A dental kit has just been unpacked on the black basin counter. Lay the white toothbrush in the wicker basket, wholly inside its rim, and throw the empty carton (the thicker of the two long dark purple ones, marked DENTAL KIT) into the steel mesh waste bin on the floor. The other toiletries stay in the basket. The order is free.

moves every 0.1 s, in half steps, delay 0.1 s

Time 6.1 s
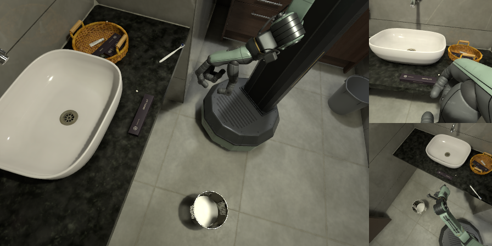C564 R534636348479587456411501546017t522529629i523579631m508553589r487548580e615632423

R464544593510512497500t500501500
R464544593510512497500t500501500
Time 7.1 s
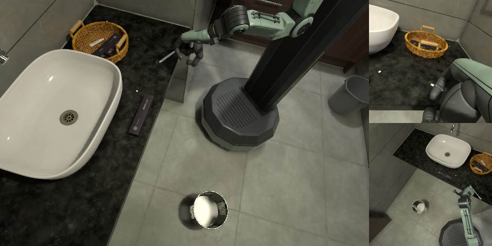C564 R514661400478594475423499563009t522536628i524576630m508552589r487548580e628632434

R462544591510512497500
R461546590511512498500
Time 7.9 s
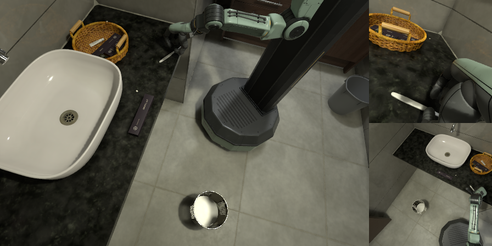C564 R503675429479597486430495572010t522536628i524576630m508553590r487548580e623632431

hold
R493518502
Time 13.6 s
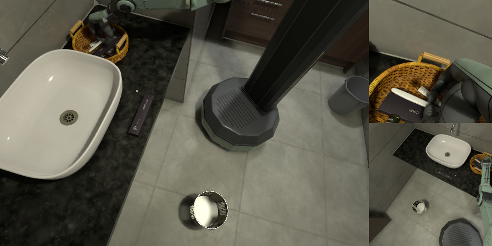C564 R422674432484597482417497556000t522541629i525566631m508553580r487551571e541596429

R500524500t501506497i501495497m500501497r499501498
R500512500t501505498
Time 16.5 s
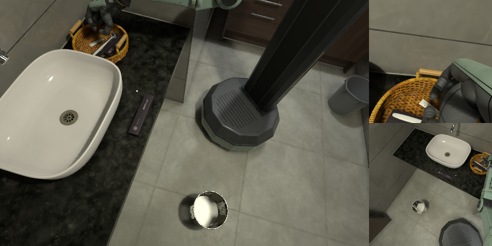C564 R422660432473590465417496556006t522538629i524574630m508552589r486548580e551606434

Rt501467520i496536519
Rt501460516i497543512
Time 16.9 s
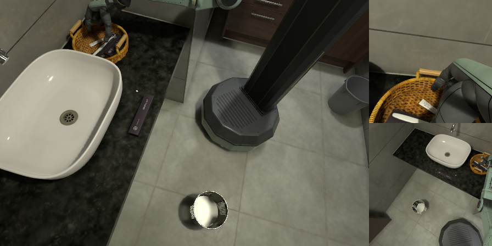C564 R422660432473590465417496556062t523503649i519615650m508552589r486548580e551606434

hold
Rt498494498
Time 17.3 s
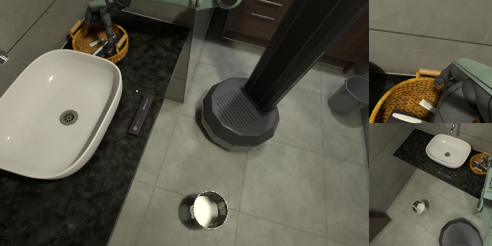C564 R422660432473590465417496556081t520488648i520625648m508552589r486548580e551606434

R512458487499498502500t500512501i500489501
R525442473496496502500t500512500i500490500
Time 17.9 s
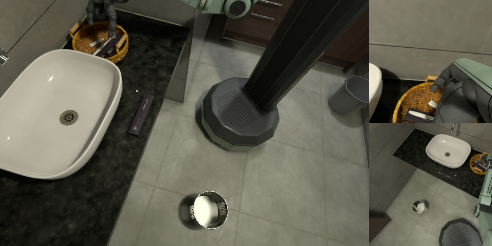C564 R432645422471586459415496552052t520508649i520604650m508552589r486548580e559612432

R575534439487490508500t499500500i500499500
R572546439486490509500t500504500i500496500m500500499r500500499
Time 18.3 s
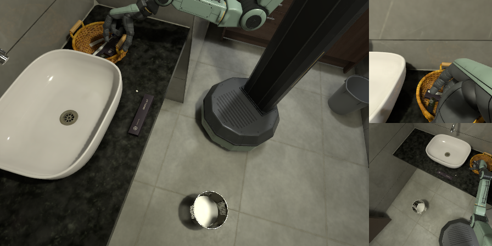C564 R448652407469580448412496547042t520514649i520598650m508552589r486548579e577623429

R568546436485490506500t500504500i500496500m500500501r500500501
R562540429486490505500t500505500
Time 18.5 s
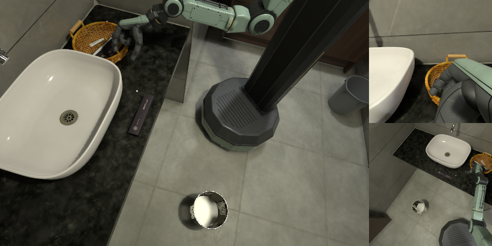C564 R456657400468576443410496544040t519515649i520595650m508553589r487548580e586626428

R559536424486488505500t500503500i500497500r500500499
R554530418488488503500t500506499i500493499m500500497r500500497
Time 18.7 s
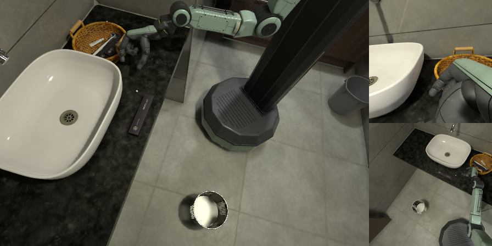C564 R464662390469572437408496540035t519519649i520593650m508552590r487548580e596629427

R550526415487488500500t500499500i499500500m499500500r500500499
R544520413487486500500t501500500i500502500m500500501r500500501
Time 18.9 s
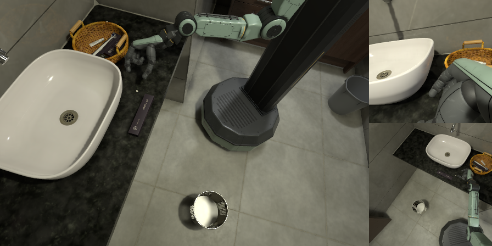C564 R469664382471569434407497537031t519521648i520589649m508552588r487548578e598630427

R538514411487484500500t500498501m500500502
R530510423490486500500
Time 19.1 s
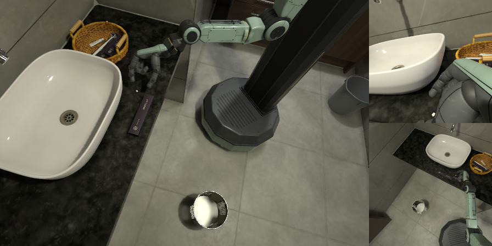C564 R473666372475566429405498532034t520520648i520592650m508552590r487548579e601630426

R520504443493490500500
R512502467
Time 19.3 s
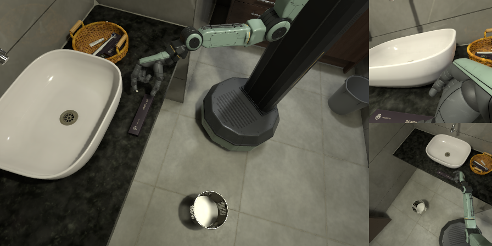C564 R477667364478564426404499528034t519519649i520593650m508552590r487548580e602630425

R504500488498498499500
hold
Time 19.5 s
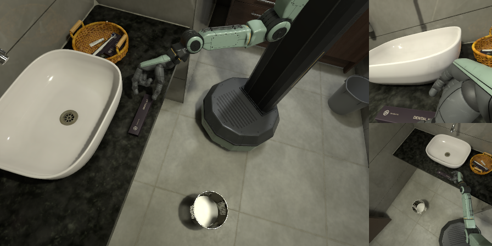C564 R478667361479563425404500526034t519519649i520593650m508552590r487548580e602630425

hold
R500502500
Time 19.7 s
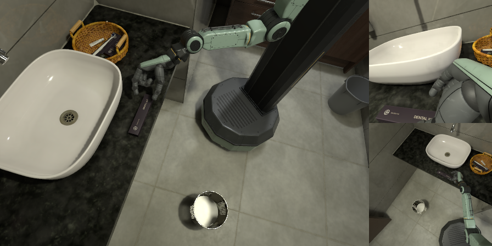C564 R478667361479563425404500526034t519519649i520593650m508552590r487548580e601630425

R504514498
R508528496500502500500
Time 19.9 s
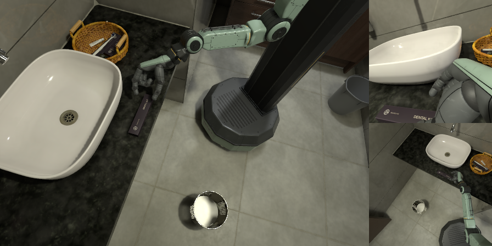C564 R478668361479563425404500526034t519519649i520593650m508552590r487548580e602630425

R508534496
R504532498
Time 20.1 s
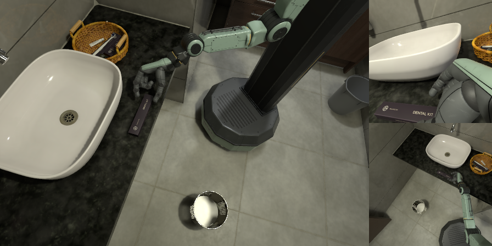C564 R479671361479563425404500527034t519519649i520593650m508552590r487548580e602630425

R500530500
R500526500
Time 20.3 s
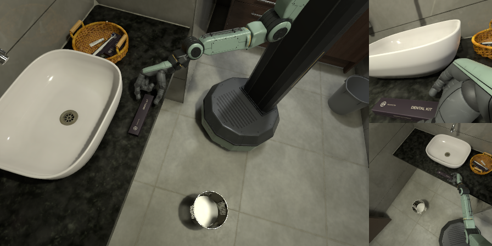C564 R479674361479563425404500527034t519519649i520593650m508552590r487548580e602630424

R500514503
R502504501
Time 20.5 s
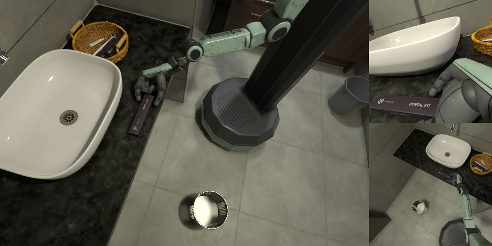C564 R479677361479563425404500527034t519519649i520593650m508552590r487548580e602630424

hold
hold
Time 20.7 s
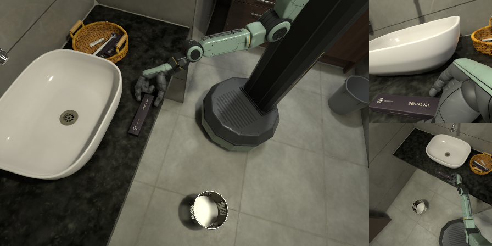C564 R479677361479563425404500527034t519519649i520593650m508552590r487548580e602630424

Rt500504499i500499500
Rt500507499i500496500
Rt500506500
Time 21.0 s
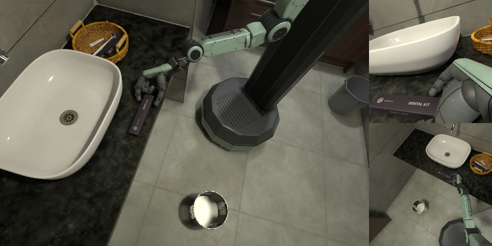C564 R479677361479563425404500527032t519521649i520593650m508552590r487548580e602630424

Rt500504500i500496500
Rt500503500i500496500
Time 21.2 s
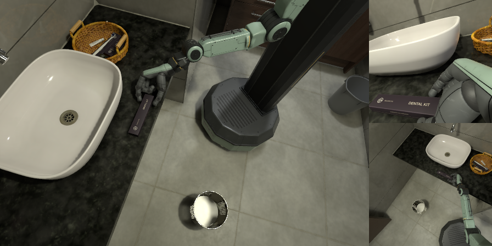C564 R479677361479563425404500527026t520525649i520589650m508552590r487548580e602630424

Rt500503500i500496500
Rt500503500i500496500
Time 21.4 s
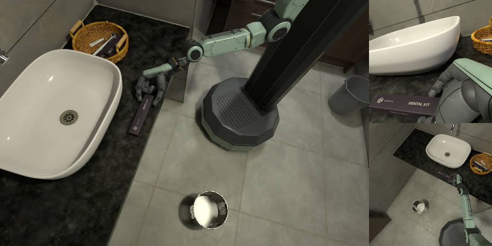C564 R479677361479563425404500527024t520527649i520588650m508552590r487548580e602630424

Rt500503500i500496500
Rt500504500i500496500
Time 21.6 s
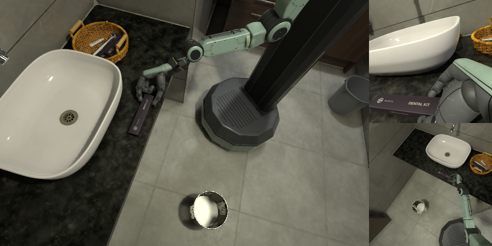C564 R479677361479563425404500527021t520529649i520585650m508552590r487548580e602630424

Ri500496500
Rt500501500i500499500
Rt500504499i500495499m500500497r500500498
Rt500506498i501493498m500499496r500500496
hold
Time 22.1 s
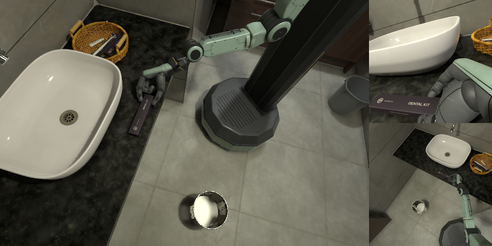C564 R479677361479563425404500527019t520530649i520584650m508552589r487549580e602630424

Rt500508499i501492499m500500496r500500496
Rm500500496r500500497
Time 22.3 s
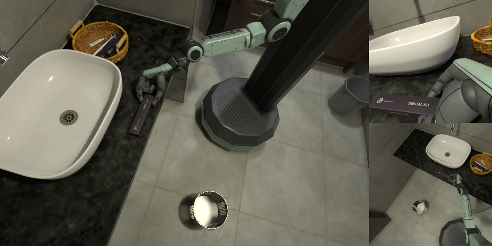C564 R479677361479563425404500527018t520530648i520583649m508552587r487549577e602630424

Rm500500496r500500497
R500496500m500500496r500501497
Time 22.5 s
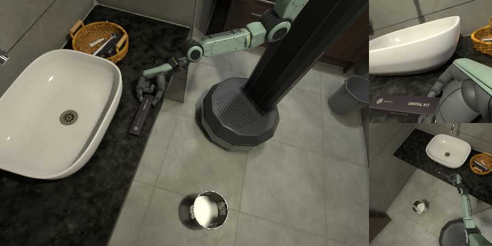C564 R479677361479563425404500527018t519530649i520583650m508552583r487549574e602630424

R504478495502500501500
R511460488504498505500t501507498m500500496r500501497
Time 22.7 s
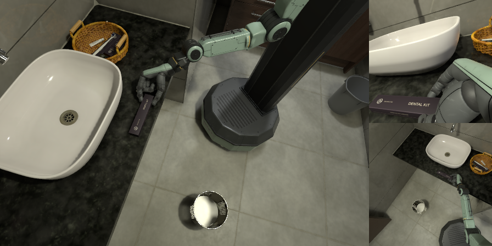C564 R479677361479563425404500527018t519530649i520583650m508552582r487549573e602630424

R535468466512494511500
R557490443517490518500m500501497r500501497
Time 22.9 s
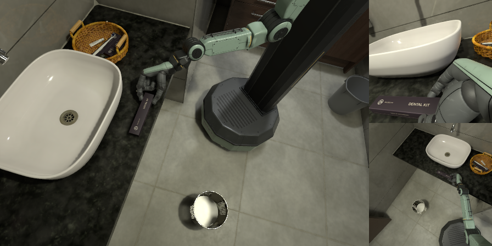C564 R480672360478564426404498527018t519530649i520583650m508552580r487550571e603631425

R569506434520486520500
R569510434522486521500
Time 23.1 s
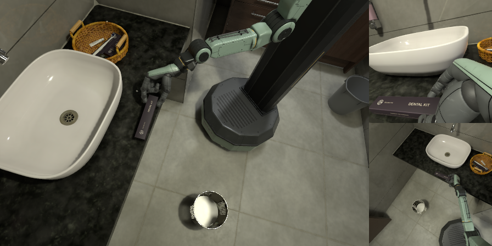C564 R486671354476567430403490523018t519530648i520583650m508552578r487550570e608631425

R566512434521486523500m500501499r500501499
R562512439519486521500
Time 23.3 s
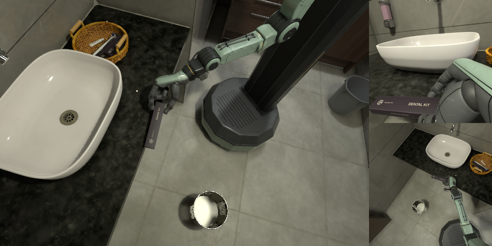C564 R494673347474571435403480517018t520530648i520583650m508553577r487551568e611632426

R561512441519488519500
R561514441519488519500
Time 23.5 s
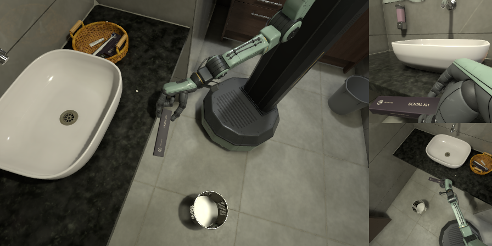C564 R501674340471574439405471510019t520530648i520583650m508554576r487551568e614632426

R561516441520486520500
R562518439520484520500
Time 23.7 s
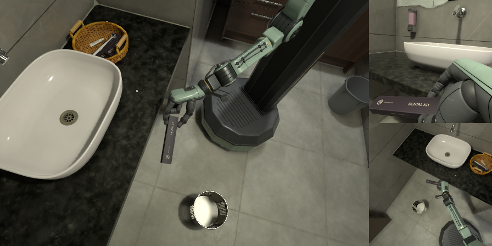C564 R507675334468576443407464504019t520530648i520583650m508554576r487551568e615632426

R564520438522484521500
R565522436522482521500
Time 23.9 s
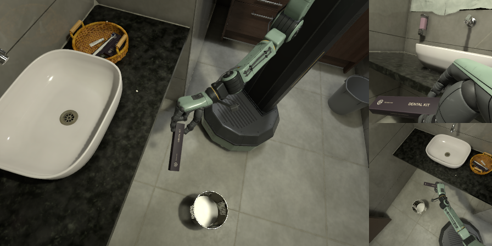C564 R514677327465578448410457495019t520530648i520583650m508554576r487551568e616632426

R566524434522480521500
R565526436521480523500
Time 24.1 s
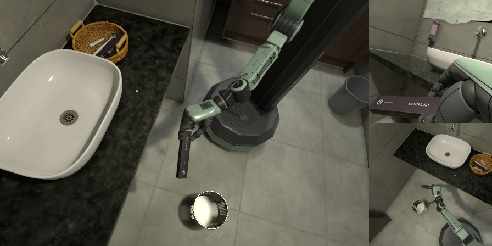C564 R523681318461579453416449483019t520530648i520583650m508554576r487551568e615632423

R564528438521480523500
R562530439522478521500
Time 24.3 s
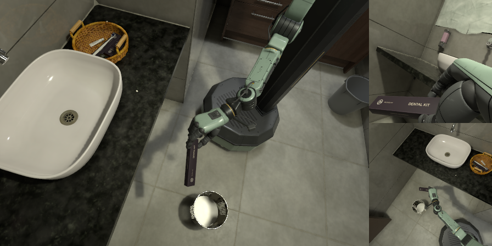C564 R530683311457579457423443473019t520530648i520583650m508554576r487551568e614631420

R558530441522478521500
R558532441522478521500
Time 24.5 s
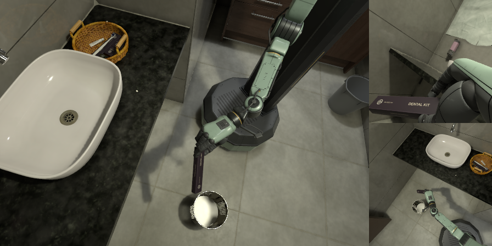C564 R535686306454579459428440464019t520530648i520583650m508554576r487551568e614631418

R558532441522478521500
R557532443520478520500
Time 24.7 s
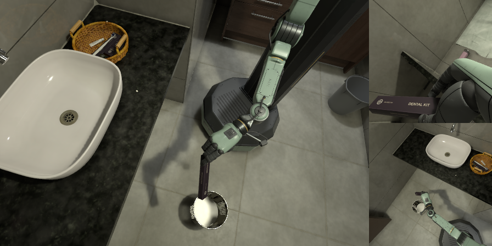C564 R542689300451578462437438453019t520530648i520583650m508554576r487551568e613631414

R557532443520476520500
R557532443520476520500
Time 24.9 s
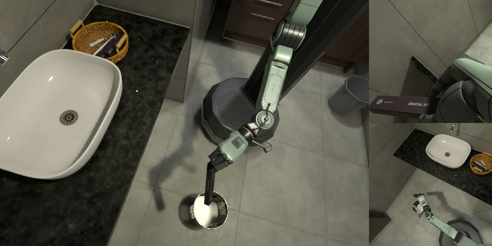C564 R550694292446576464449437441019t520530648i520583650m508554576r487551568e613629405

R557532443520478520500
R555532446521480518500
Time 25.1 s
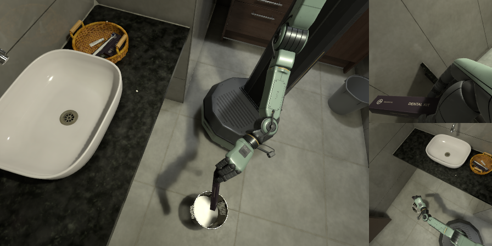C564 R554696287444575465457438434019t520530648i520583650m508554576r487551568e613628402

R554530448520480517500
R545524456516482515500
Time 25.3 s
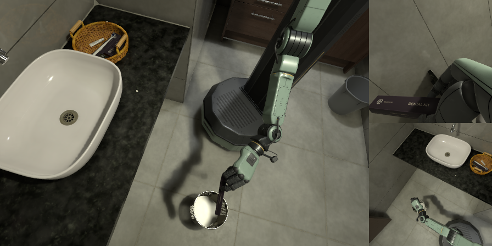C564 R562701280440573467470441425019t520530648i520583650m508554576r487551568e613624390

R532520467513486512500
R520512480508492506500
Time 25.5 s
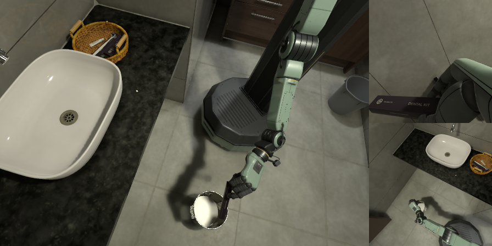C564 R566703276438571467477444421019t520530648i520583650m508554576r487551568e613622386

hold
hold
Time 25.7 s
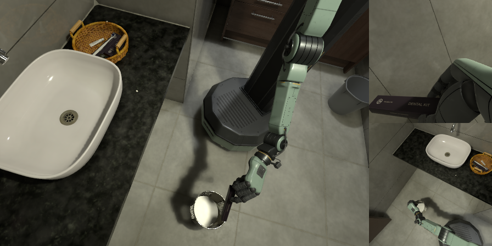C564 R568704273437570468481446418019t520530648i520583650m508554576r487551568e614619381

hold
hold
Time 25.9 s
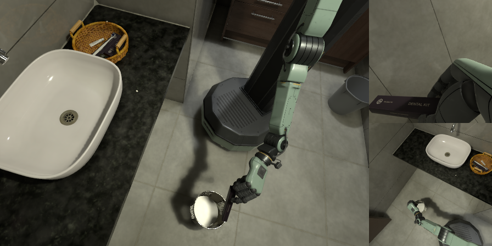C564 R568704273437571468481446418019t520530648i520583650m508554576r487551568e614619381

R500504500
R500508500e500506497
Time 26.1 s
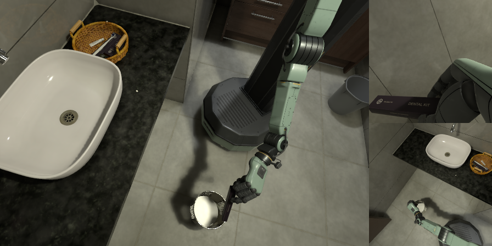C564 R568704273437571468481446418019t520530648i520583650m508554576r487551568e614619381

R500514500e500518503
R500522500e500526503
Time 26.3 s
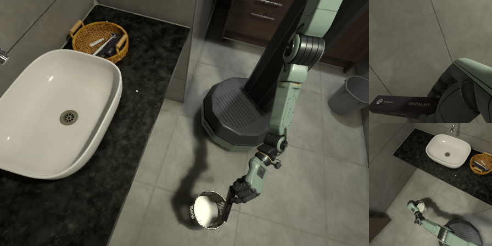C564 R568705273437571468481446418019t520530648i520583650m508554576r487551568e613620380

R500526500e500530503
R500534500e499536502
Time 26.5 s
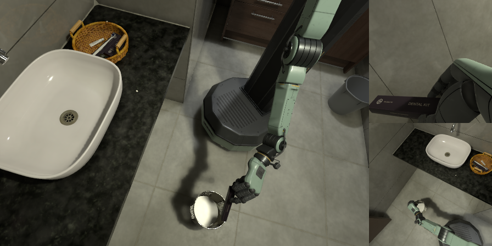C564 R568707273437571468481446418019t520530648i520583650m508554576r487551568e613622381

R500540500e500538497
R500546500e498532486
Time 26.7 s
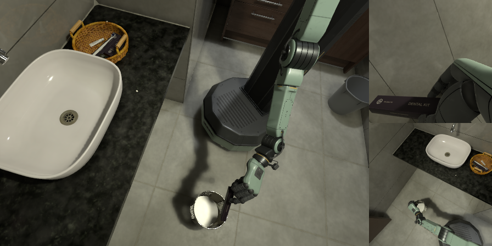C564 R568713273437571468481446418019t520530648i520583650m508554576r487551568e613628381

R500552500e495520466
R501546498e497528480
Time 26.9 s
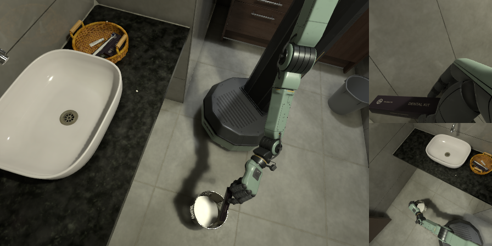C564 R568716273437571468481446418019t520530648i520583650m508554576r487551568e613630379

R500540497e499536494
R500540500e500540500
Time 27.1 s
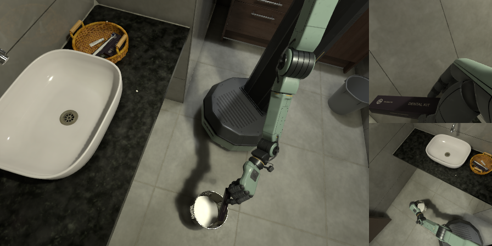C564 R568723273437571468481446418019t520530648i520583650m508554576r487551568e613635376

R500540500e499542502
R500540500e500544503
